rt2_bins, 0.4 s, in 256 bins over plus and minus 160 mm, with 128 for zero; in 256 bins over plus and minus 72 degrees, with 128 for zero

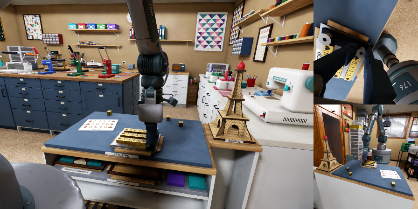R 456 -66 65, -6 -3 -100, -93 -35 7, 22. Base. Camera 11 -259 340, 89 35 -30, 38 -92 3

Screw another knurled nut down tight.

0 129 135 128 129 128 38 255 128 128 128
